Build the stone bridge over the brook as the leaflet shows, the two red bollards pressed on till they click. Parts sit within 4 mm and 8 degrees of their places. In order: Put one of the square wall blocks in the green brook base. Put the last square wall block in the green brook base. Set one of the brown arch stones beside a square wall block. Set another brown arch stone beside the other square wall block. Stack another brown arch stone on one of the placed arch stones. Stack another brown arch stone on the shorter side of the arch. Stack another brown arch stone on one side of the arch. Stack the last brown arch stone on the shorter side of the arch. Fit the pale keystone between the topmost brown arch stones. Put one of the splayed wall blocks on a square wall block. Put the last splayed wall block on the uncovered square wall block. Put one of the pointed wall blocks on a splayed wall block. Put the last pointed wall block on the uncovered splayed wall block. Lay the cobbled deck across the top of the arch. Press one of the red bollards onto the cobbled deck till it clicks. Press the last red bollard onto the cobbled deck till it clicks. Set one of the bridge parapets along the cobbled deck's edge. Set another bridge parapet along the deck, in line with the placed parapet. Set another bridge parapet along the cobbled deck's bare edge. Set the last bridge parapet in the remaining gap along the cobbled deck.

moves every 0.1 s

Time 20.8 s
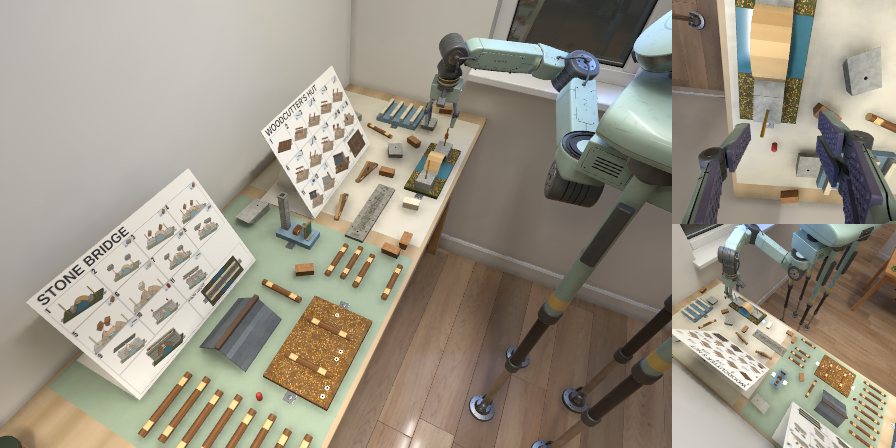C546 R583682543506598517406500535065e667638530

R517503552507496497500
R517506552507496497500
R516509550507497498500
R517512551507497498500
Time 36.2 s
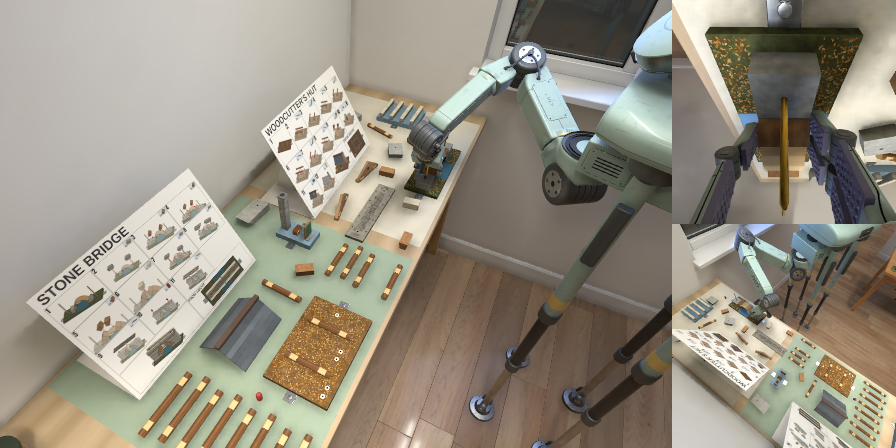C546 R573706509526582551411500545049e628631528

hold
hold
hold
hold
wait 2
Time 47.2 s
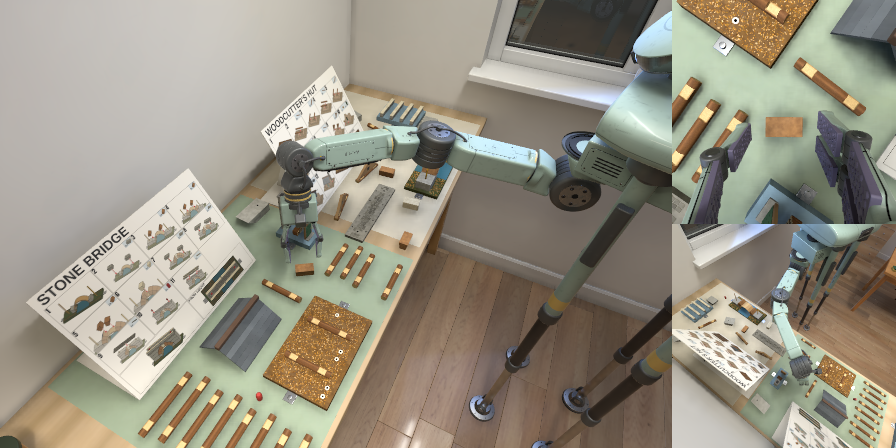C546 R479701416504595469401500487064e560654467

R500524501
R500523501
R500522500
R500519500500500500474
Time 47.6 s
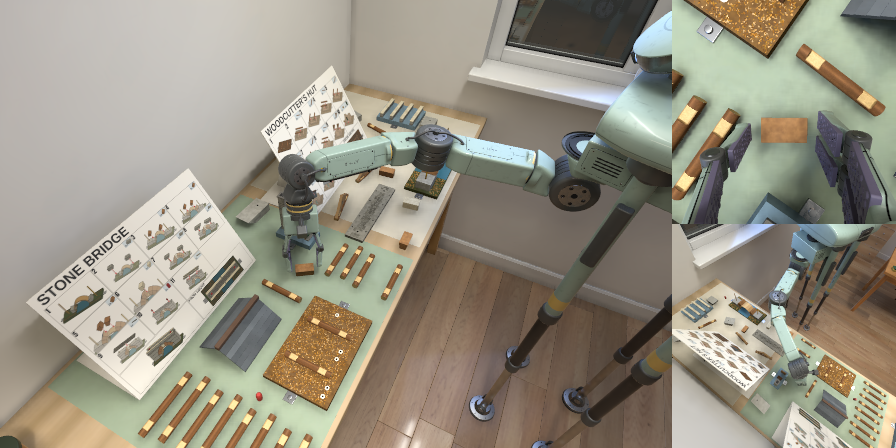C546 R479710416504595469401500487064e560659469

R500512500
hold
R500501500
R500500500
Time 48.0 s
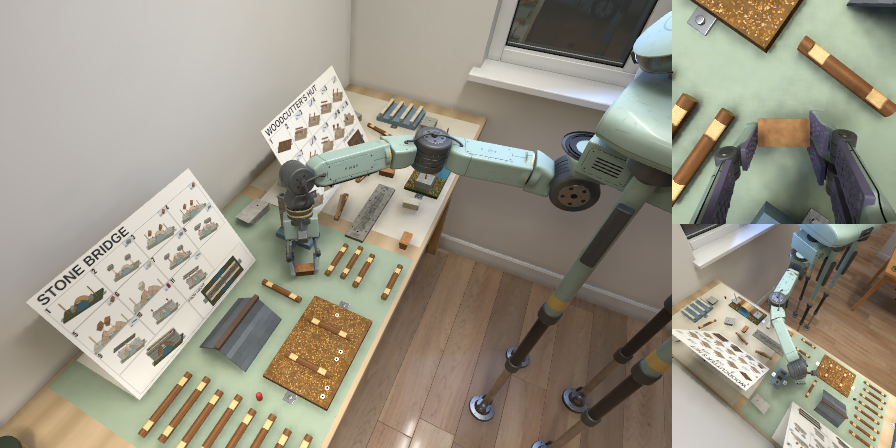C546 R479714416504595469401500487047e560661470

hold
hold
hold
hold
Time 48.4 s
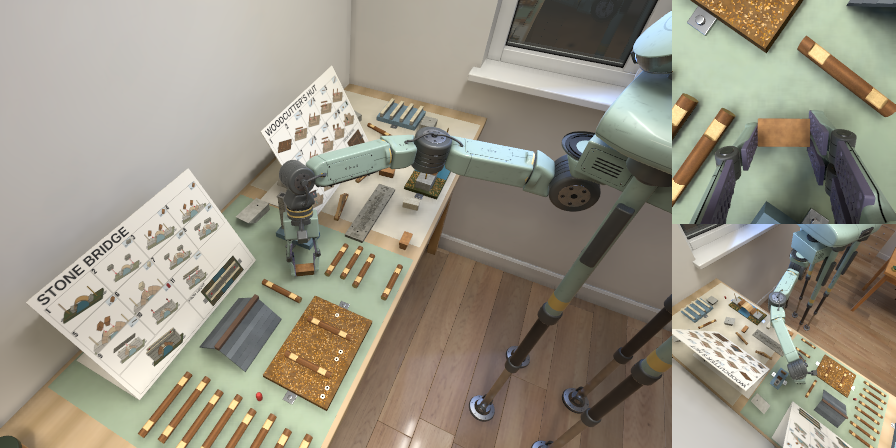C546 R479714416504595469401500487047e560661470

R502484503501501500500
R505468507502502500500
R512456515503503500500
R520457523504504500500
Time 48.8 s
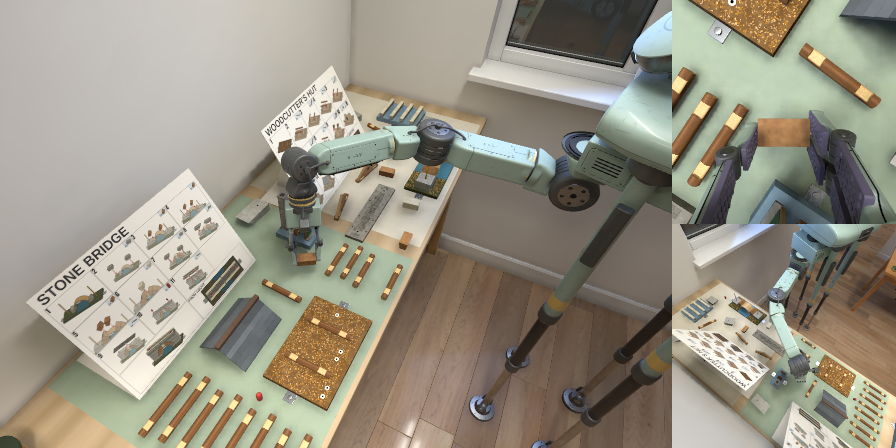C546 R481703419503596472401500489047e562655473

R525462530506505500500
R530466533507505500500e522470536
R533469535507506500500
R535473537507506499500
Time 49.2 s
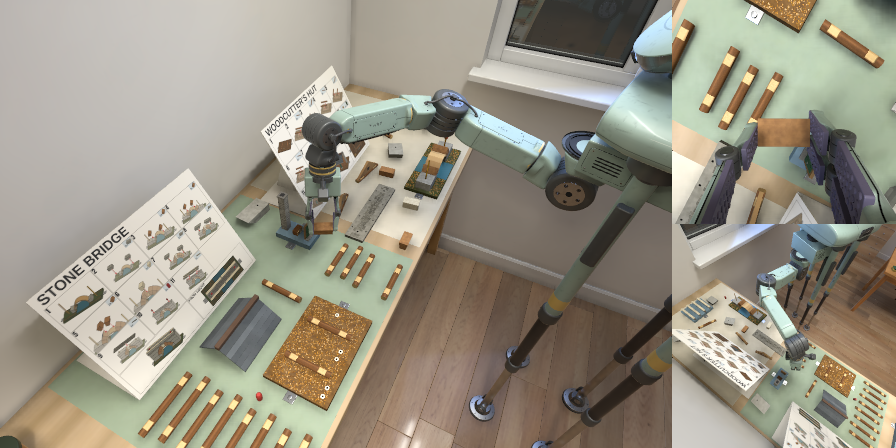C546 R493688433499598481400499497047e571643489

R536478538508507499500
R537481538509507499500
R538485539509508498500
R539487539509508498500e531487527
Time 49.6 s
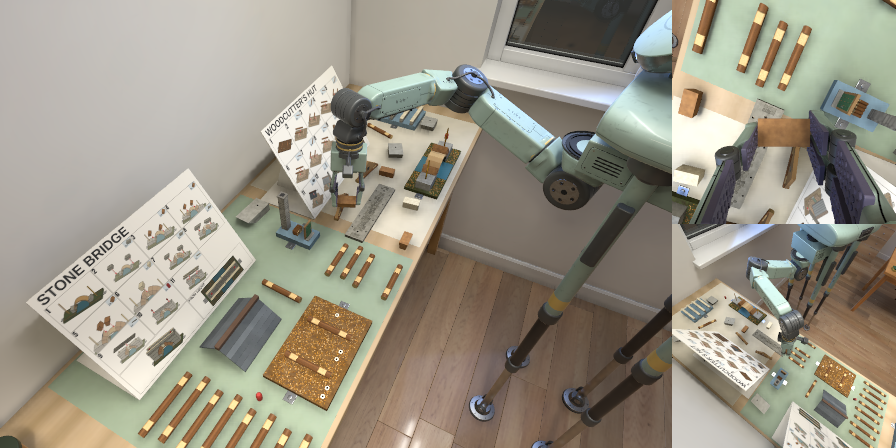C546 R508680448498600493400499507047e584633502

R541490540509508498500e531494528
R541492540510508498500e532493525
R541494540510508497500e534488521
R541496540510508497500
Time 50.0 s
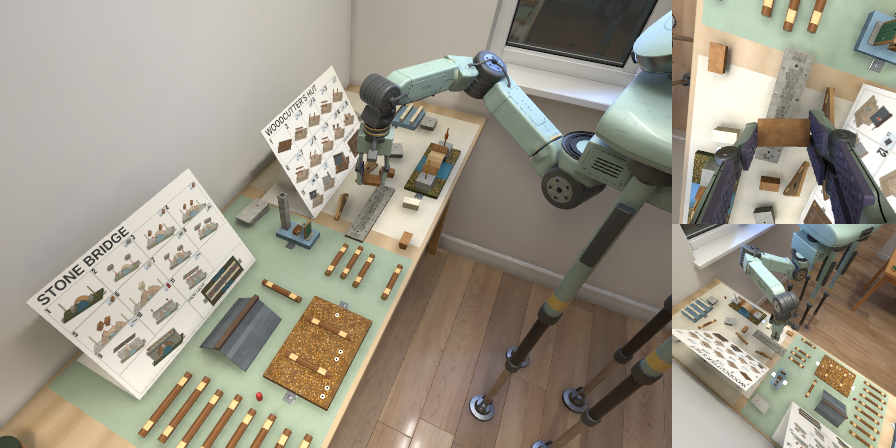C546 R525676465500600506402499519047e598629513

R541498540509508497500
R542501541509509497500
R541502540508508496500
R541504539508507496500
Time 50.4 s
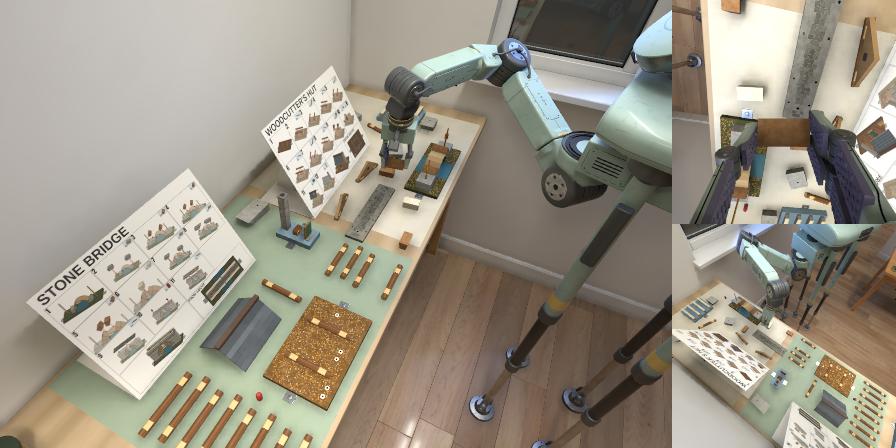C546 R542676481505598518405499530047e614625520

R541506539508507496500
R541507539508507497500
R540509538507506497500
R540512537506506497500
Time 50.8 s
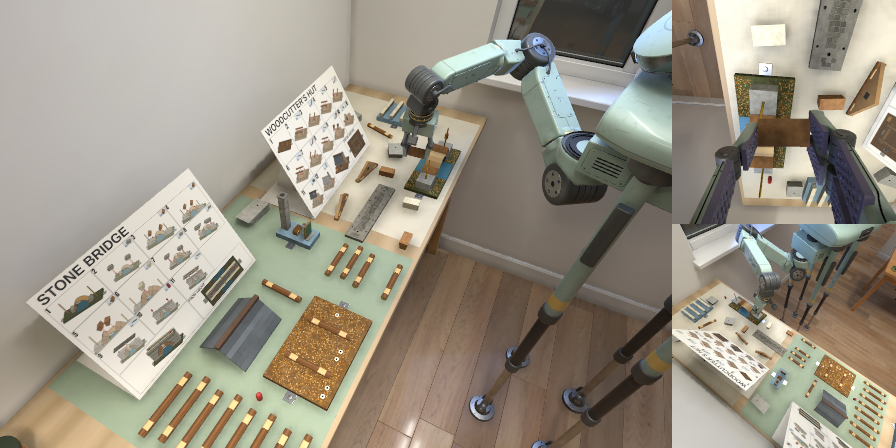C546 R559679497511595528408499539047e631624525

R539517536505505497500
R535522534504504497500
R523529524503503498500
R511532513
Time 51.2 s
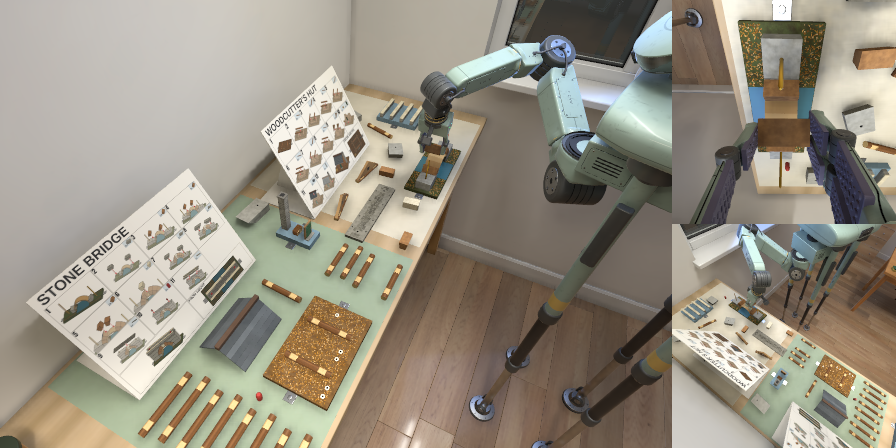C546 R573688511516593533410500544047e645627528

R503522505
hold
hold
hold
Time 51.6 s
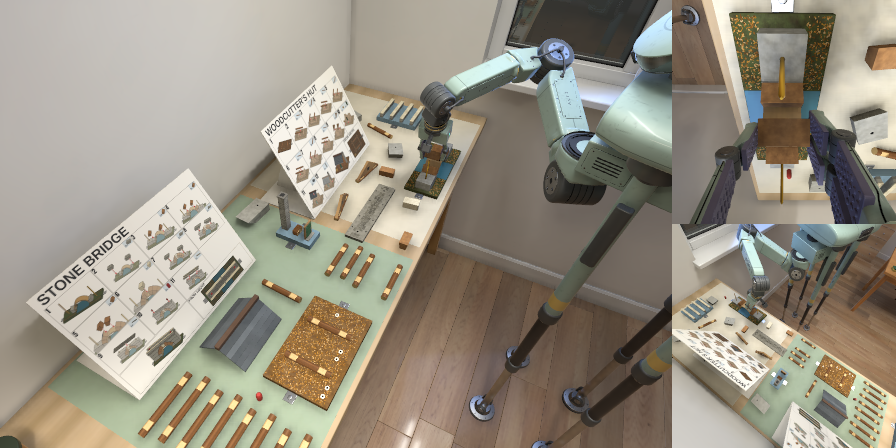C546 R574694512516593533411500545047e646629529

R501507501
R502514502
R502517502
R501515502
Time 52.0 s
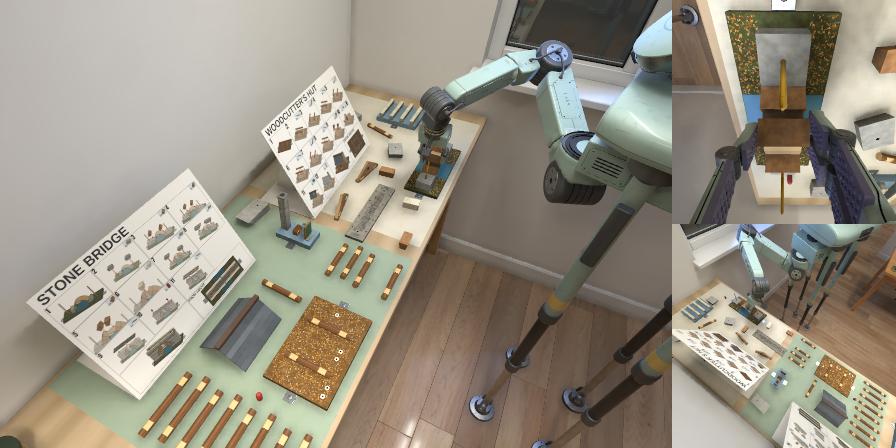C546 R575698512516593533411500545047e646631530

R501511501
R501506500
R502502500
R501501500500500500517
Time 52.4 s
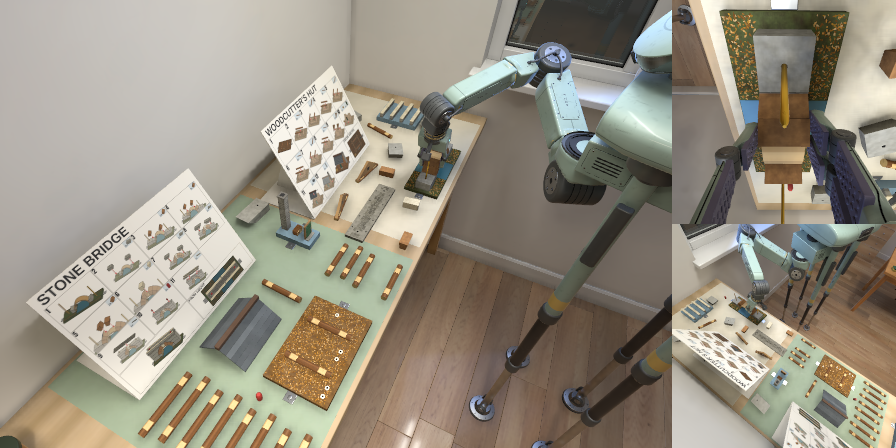C546 R575701513516593533411500545047e646633531

R500501500
hold
hold
hold
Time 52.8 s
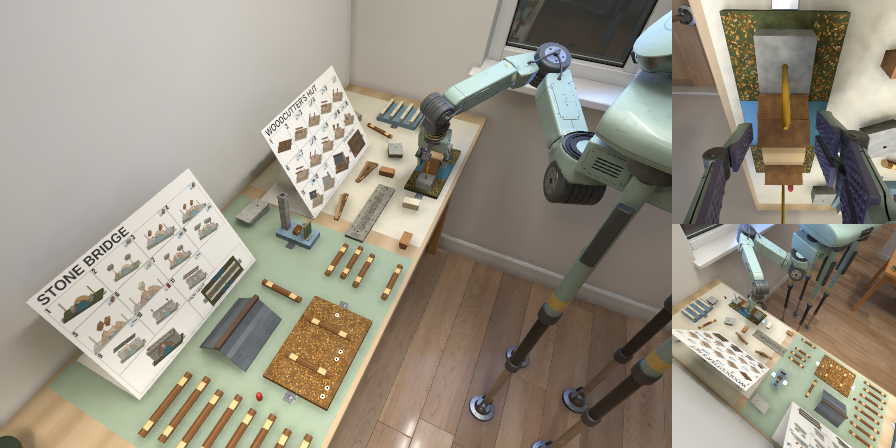C546 R575702513516593533410500545064e646633531

hold
hold
hold
R498484495500504500500
R496469489499508500500
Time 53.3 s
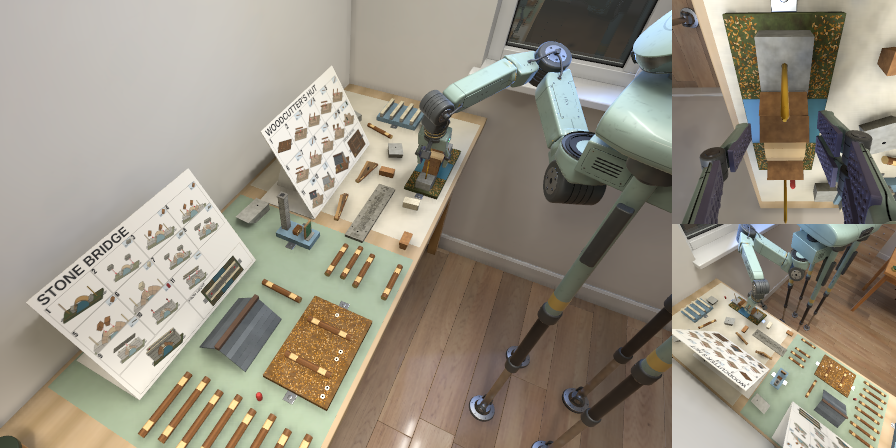C546 R575700512517593533411500546064e646632530

R492463480499513501500
R490470473498516501500
R487477468497519502500
R487485468497519502500e475496495
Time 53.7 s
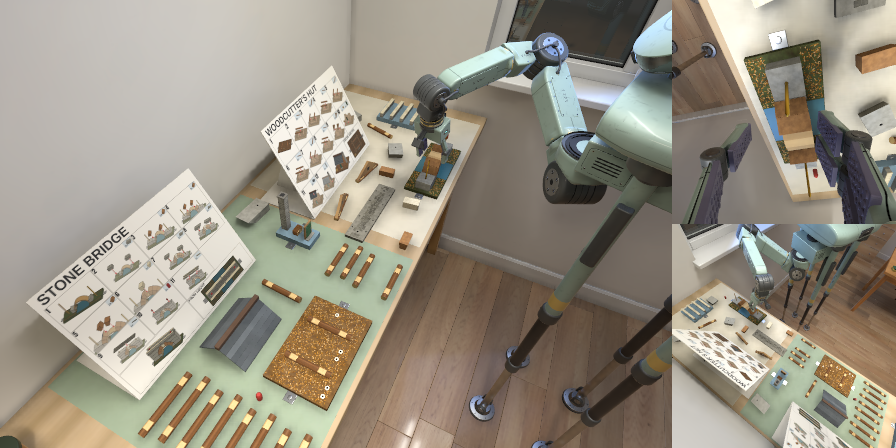C546 R570686500522594525426500567064e639624526

R488491469498519502500e474505499
R488496470498519502500e476504498
R488498470498519502500e480498495
R489500470498520503500e480504497
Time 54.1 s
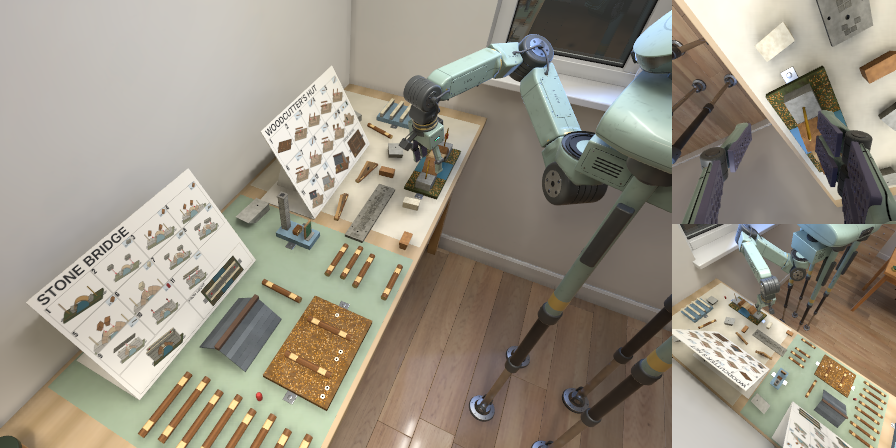C546 R565684487525596516447500585064e629625525

R490502472498519503500e480512501
R490504473498519503500
R489505473499519503500e483505497
R489506473499519503500e481511499
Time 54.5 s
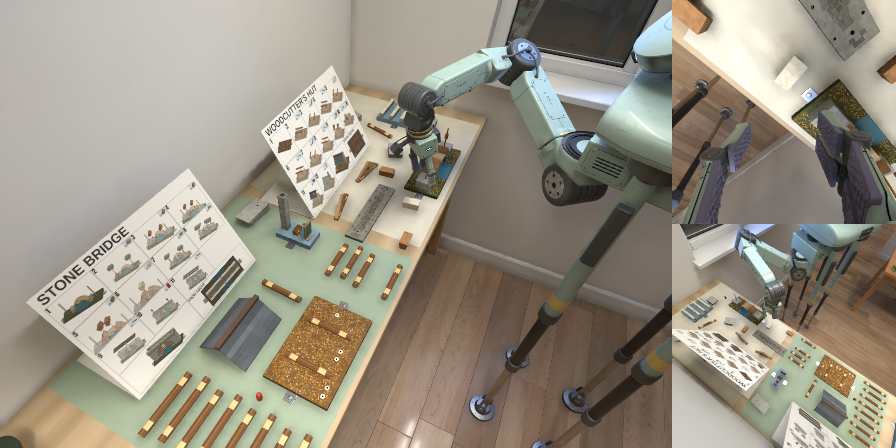C546 R561686476524597508472499596064e621628524

R489508472499519503500e482511499
R489508473499519503500
R489509472499519503500e486502495
R489509473499519503500e483511498
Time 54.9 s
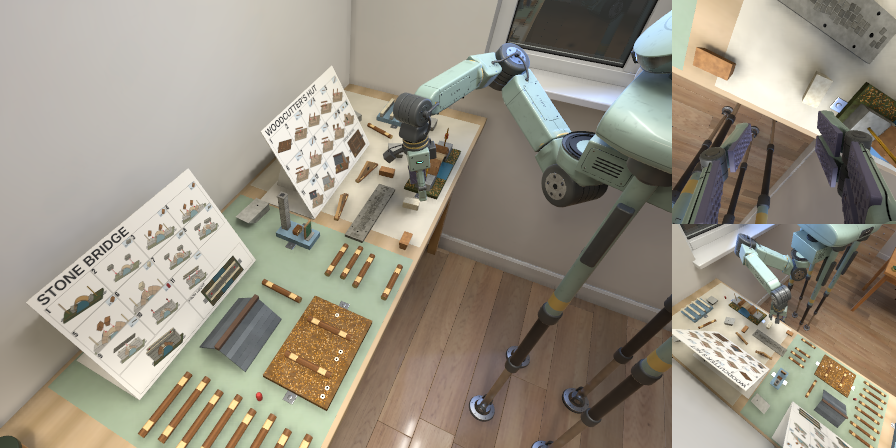C546 R557689465521598500499500600064e614630522

R488511471500520504500e481511496
R487512470500519504500e479513495
R487513467500519503500e476515493
R486516465500519503500e475510490
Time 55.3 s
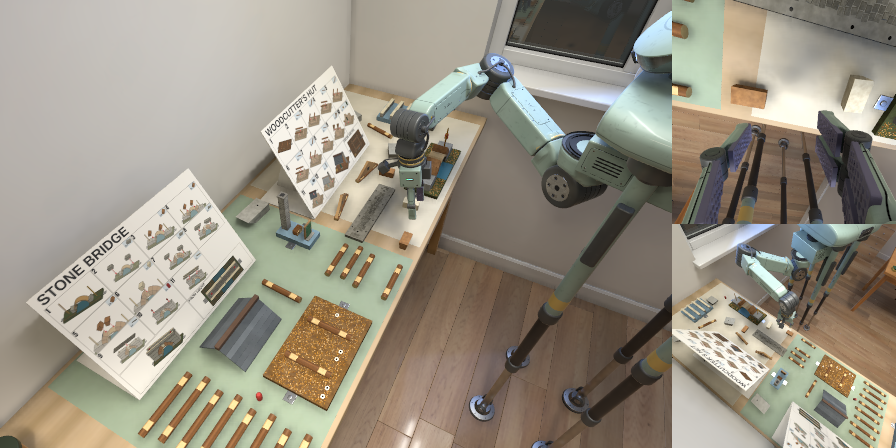C546 R552693453517598496523500597064e605636520

R487518467501517503500e478502487
R489518471501513503500
R493511483500507502500
R497504494
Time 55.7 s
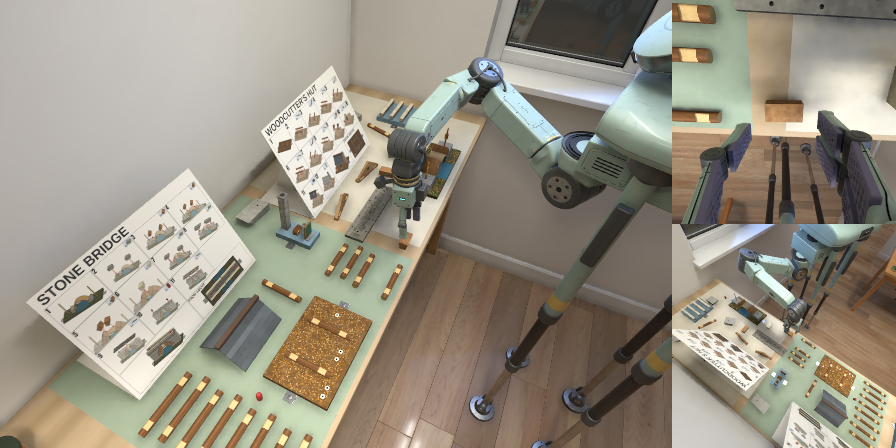C546 R547700442513599494541500591064e596636515

R500500500
hold
R500502500
R500509500
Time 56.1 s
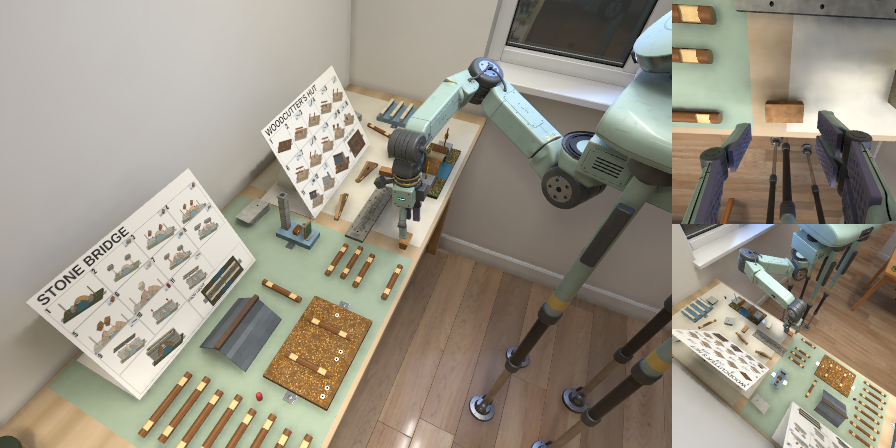C546 R547701442512599494541500591064e597636515

R500517501500501500500
R500522501
R500523500
R500521500
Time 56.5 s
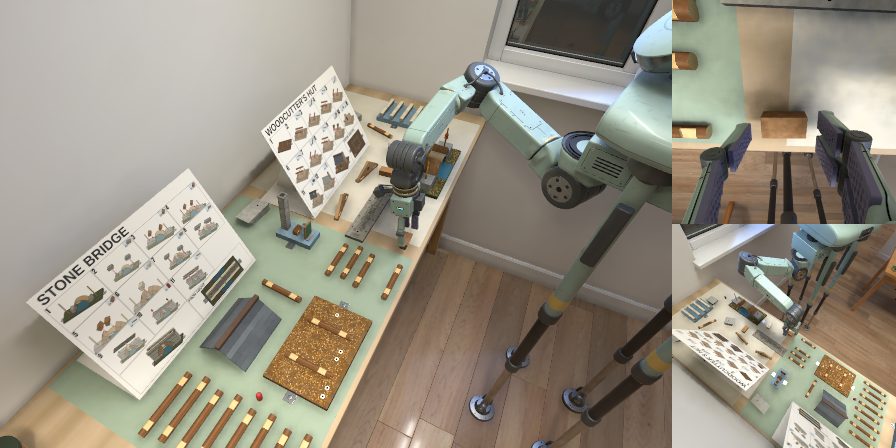C546 R547710442513599494542500591064e595640516

R500518500500500500474
R500511500
R500505500
R500501500
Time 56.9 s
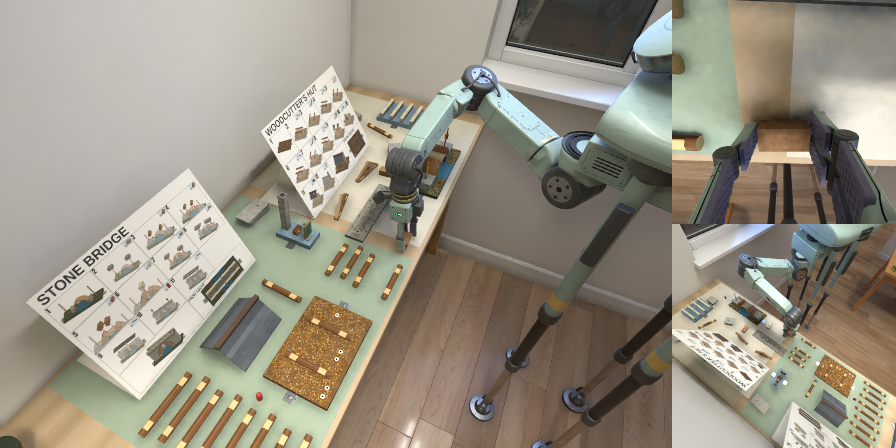C546 R547714442513599494542500591048e595642516

hold
hold
R501484502500502501500
R503467506501505501500e512487504
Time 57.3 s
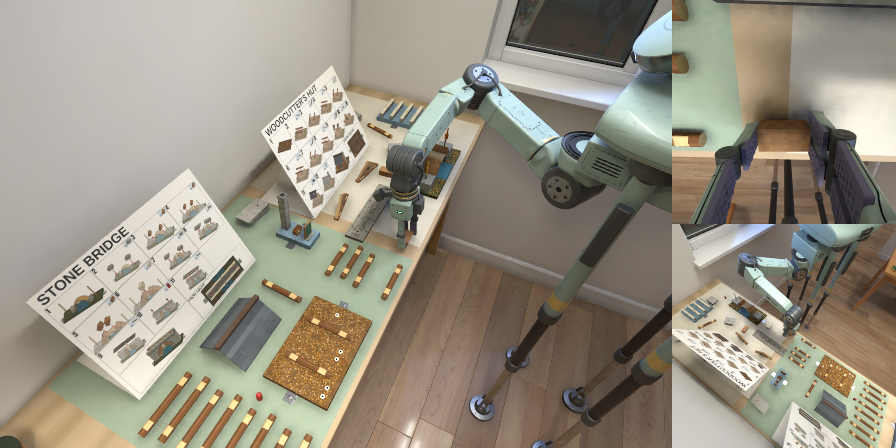C546 R547710442512599494544500590047e595641516

R506456515501511502500e520493511
R509458523502516502500e527493515
R511463529502519503500e534487515
R512468529503519503500e532491514
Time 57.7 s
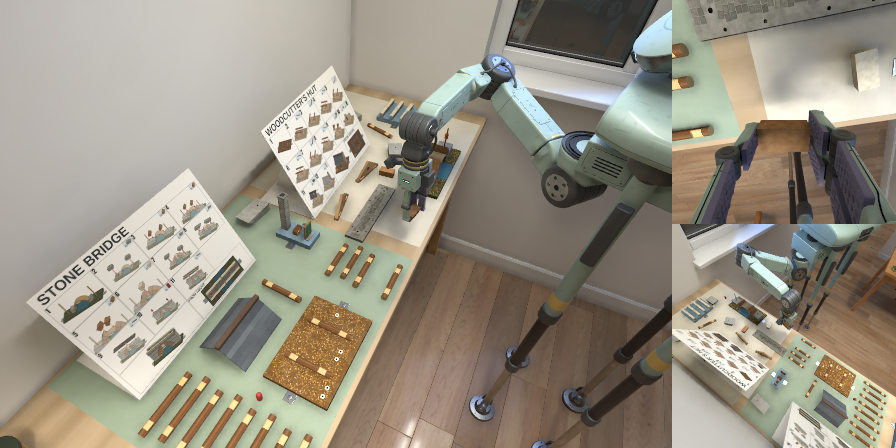C546 R551693452506600495563501578047e606636522

R512473529503519503500e529499514
R511478529503519502500e528498511
R511481529503519502500
R512482529504519502500
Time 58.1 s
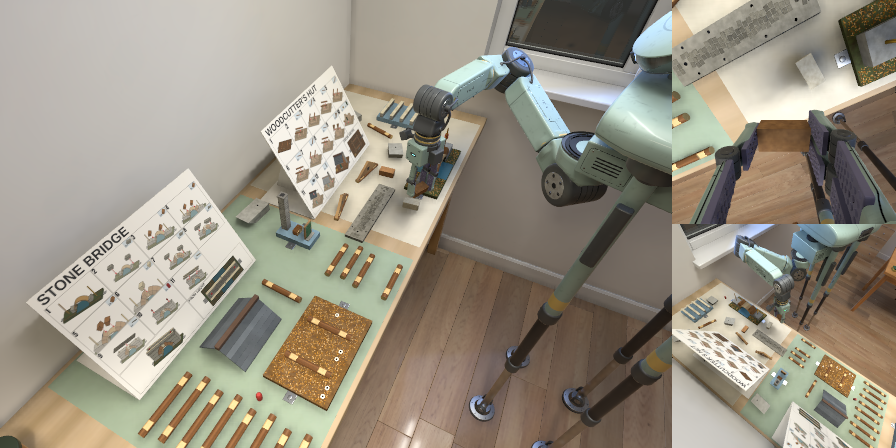C546 R556684464501600498582501557047e619634527

R512484528504518502500
R511486528503518501500
R511487529503519501500
R511489530504519501500e523499504
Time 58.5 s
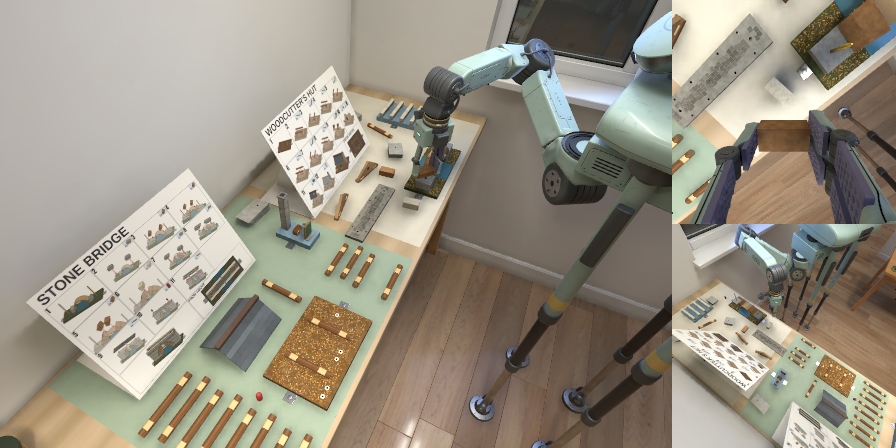C546 R561678476499600503594500534047e632629528

R512491530505519501500e519508507
R512493530505519501500e519505505
R513494531504519500500
R513496532504519500500
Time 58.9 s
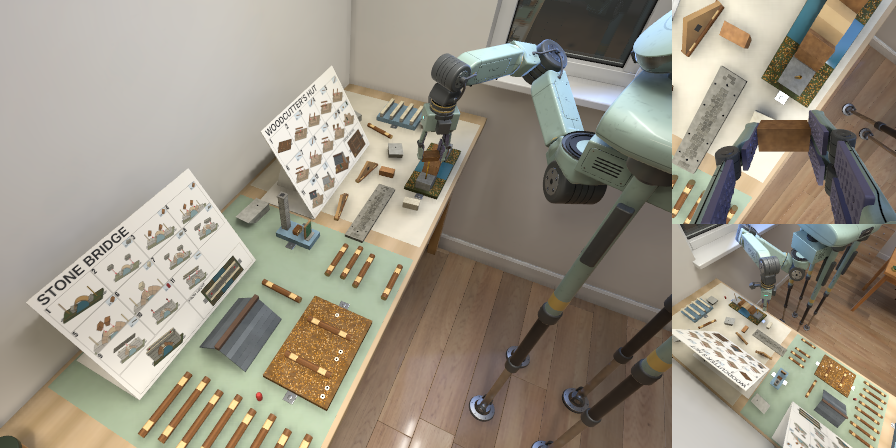C546 R566675489499600509600500507047e642630529

R513499533504518500500
R514502535505519500500
R515506535505519499500
R516511537505519499500
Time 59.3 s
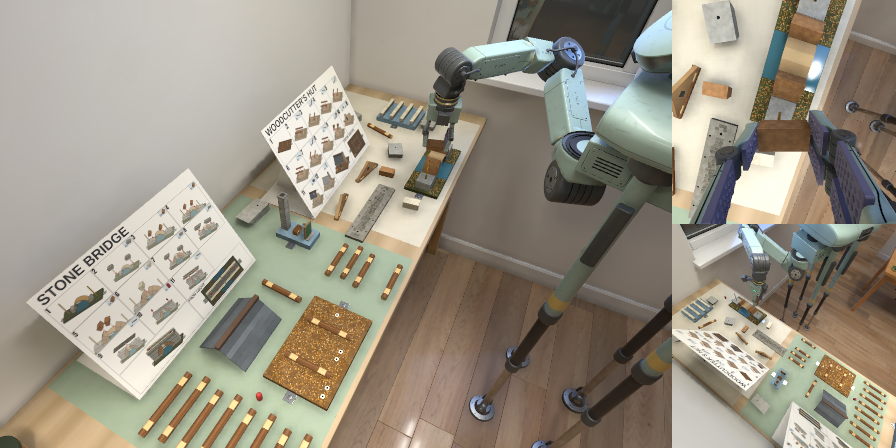C546 R572677503503599515598500480047e652628528

R516519537504519499500e521506501
R515526536504518499500
R511531527503515499500
R507531517503511499500
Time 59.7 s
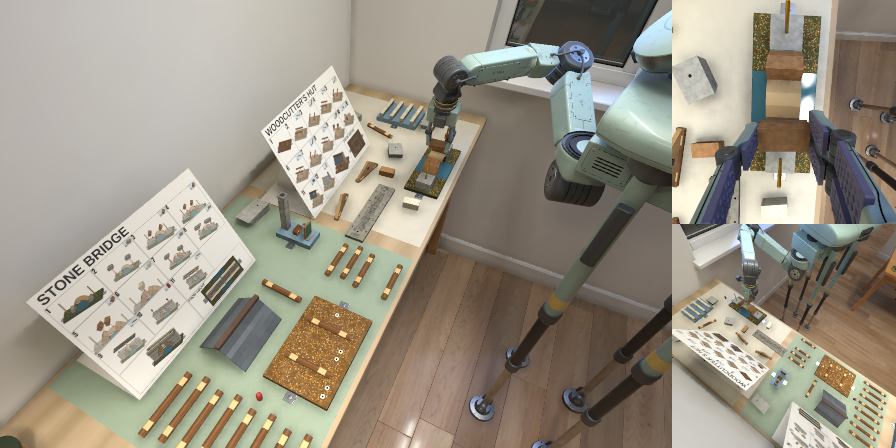C546 R578688516508598518590500457047e659631529

R504520508
hold
R500500500500500500500
hold
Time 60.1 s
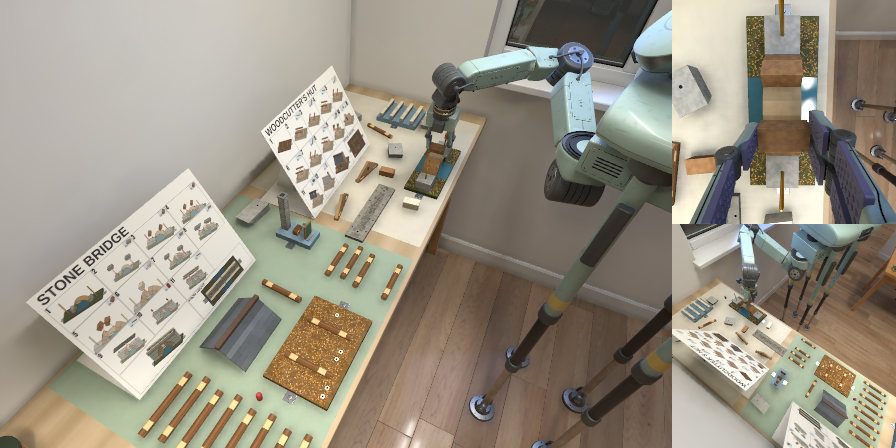C546 R578691517509598519589500454047e660632529

R500501500
R500506500
R500513500
R500517500
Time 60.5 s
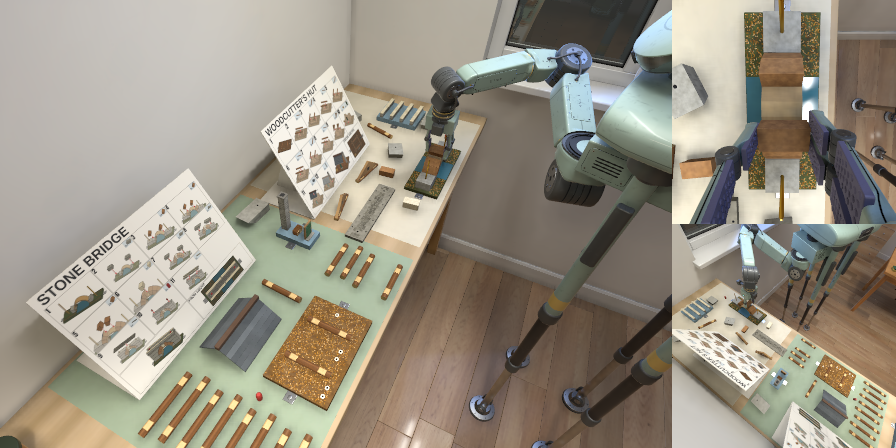C546 R578695518510598519589500454047e660633530

R499516500
R499511500
R499506501
R499502501
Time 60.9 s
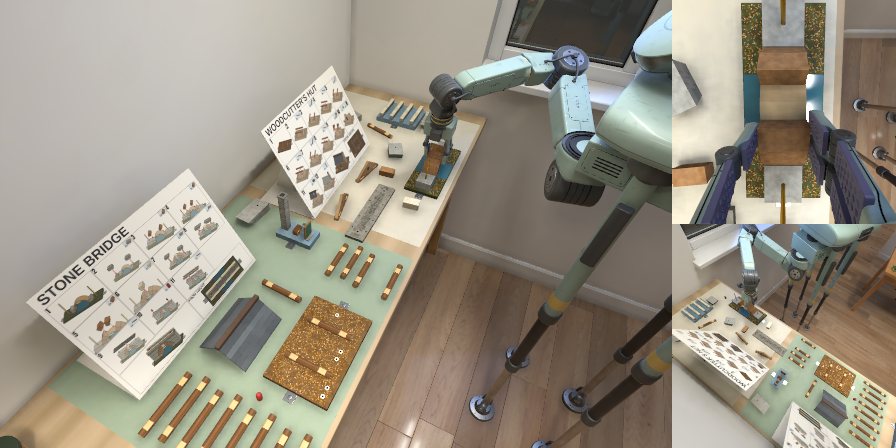C546 R578699518509598519589500455047e659635531

R499501500500500500517
hold
hold
hold
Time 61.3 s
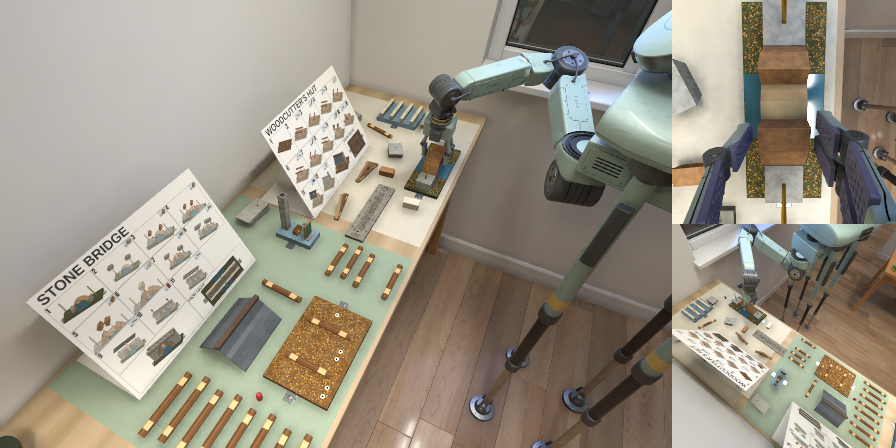C546 R578699518509598519589500455064e659635531

hold
hold
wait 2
R497485501
R490473503500499500500
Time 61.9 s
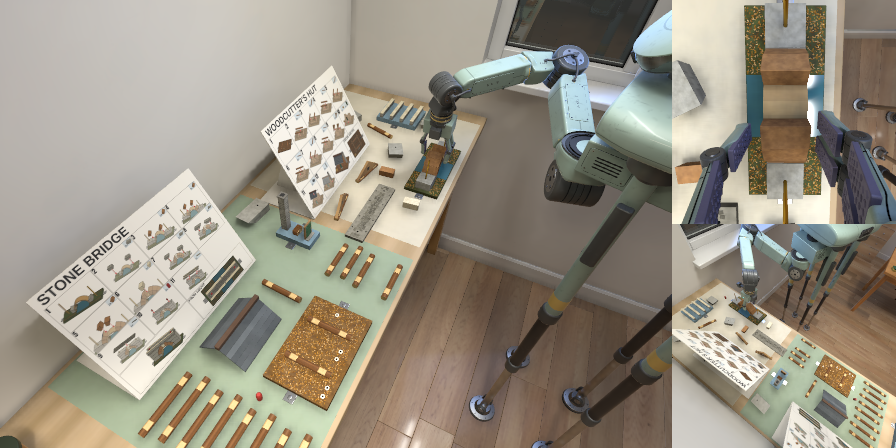C546 R577695518509598519589500455064e659634531

R474475507499498500500
R459488510498497501500e464503504
R449500511497496501500
R448509508497496501493
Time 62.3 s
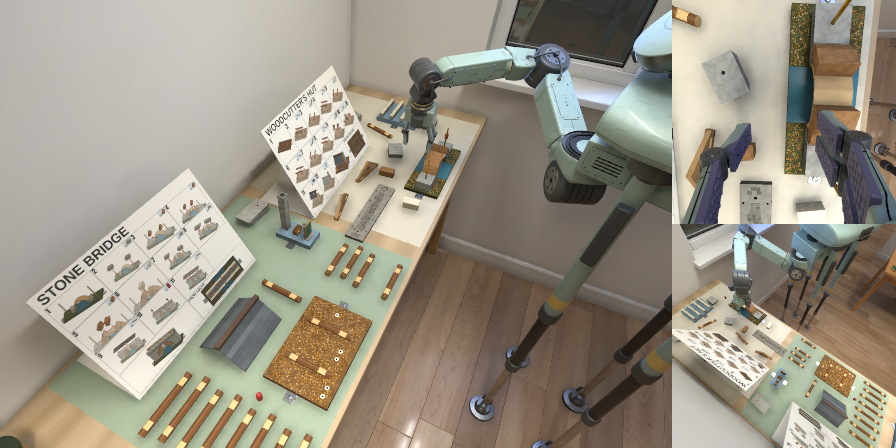C546 R560691522508598516591499459064e646634531

R449515501498496502500
R452518492498496502500
R462519484499496502500
R473518480499497501500
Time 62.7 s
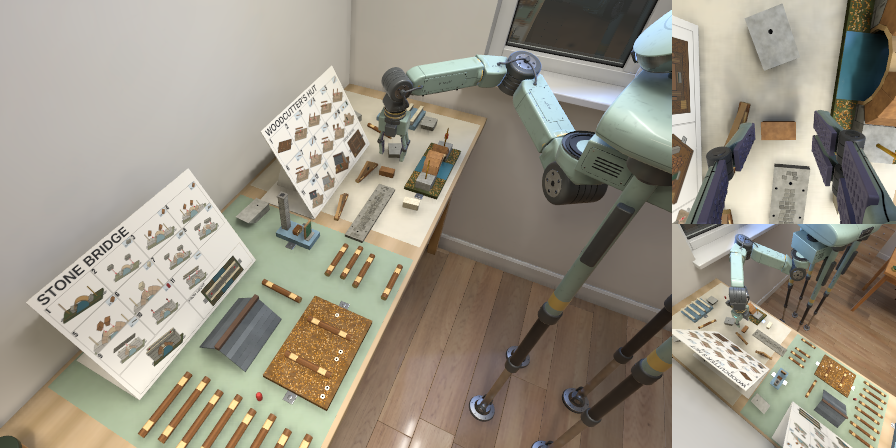C546 R542698518506599513593499464057e628639531

R487511487
R496504495
hold
R500500500500500501500
